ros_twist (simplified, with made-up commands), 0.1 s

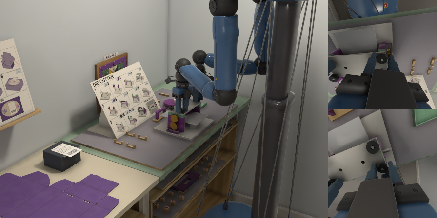R 319 -82 146, 0 0 -100, -17 -99 0, 34. L 320 88 144, 0 0 -100, 30 96 0, 34. Base. Camera -625 1845 1001, 47 -79 -39, -86 -52 1

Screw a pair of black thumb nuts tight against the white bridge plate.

right_twist: {linear: {x: 0.000, y: 0.000, z: 0.000}, angular: {x: 0.00, y: 0.00, z: 2.10}}
right_gripper: {position: 0.034}
left_twist: {linear: {x: 0.000, y: 0.000, z: 0.000}, angular: {x: 0.00, y: 0.00, z: 2.01}}
left_gripper: {position: 0.034}
cmd_vel: {linear: {x: 0.000, y: 0.000}, angular: {z: 0.00}}
